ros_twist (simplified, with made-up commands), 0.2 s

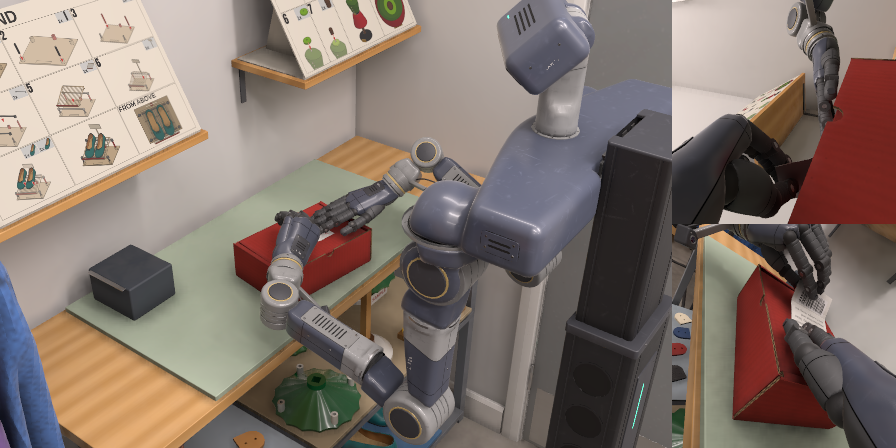R 481 -117 45, 15 24 -96, 49 82 28, 32, tips 55 104 74, 26 145 95, 4 157 98, -18 147 95, -40 122 86. L 531 26 127, 80 -51 -30, 21 72 -67, 0, tips 16 -40 124, 21 -52 125, 4 -53 125, -12 -47 122, -27 -49 109. Base. Camera -407 1090 1033, 52 -67 -53, -79 -61 0

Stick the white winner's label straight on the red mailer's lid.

right_twist: {linear: {x: 0.006, y: 0.041, z: 0.002}, angular: {x: 0.00, y: 0.00, z: 0.00}}
right_gripper: {position: 0.030}
right_thumb: {thumb_x: 0.000, thumb_y: 0.000, thumb_z: 0.000}
right_index: {index_x: 0.001, index_y: -0.007, index_z: 0.003}
right_middle: {middle_x: 0.000, middle_y: 0.000, middle_z: 0.000}
right_ring: {ring_x: -0.004, ring_y: -0.007, ring_z: 0.008}
right_little: {little_x: 0.000, little_y: 0.000, little_z: 0.000}
left_twist: {linear: {x: 0.000, y: 0.000, z: 0.000}, angular: {x: 0.00, y: 0.00, z: 0.00}}
left_gripper: {position: 0.000}
left_thumb: {thumb_x: -0.007, thumb_y: 0.020, thumb_z: 0.009}
left_index: {index_x: -0.002, index_y: -0.013, index_z: 0.004}
left_middle: {middle_x: 0.000, middle_y: 0.000, middle_z: 0.000}
left_ring: {ring_x: 0.000, ring_y: 0.000, ring_z: 0.000}
left_little: {little_x: 0.000, little_y: 0.000, little_z: 0.000}
cmd_vel: {linear: {x: 0.000, y: 0.000}, angular: {z: 0.00}}
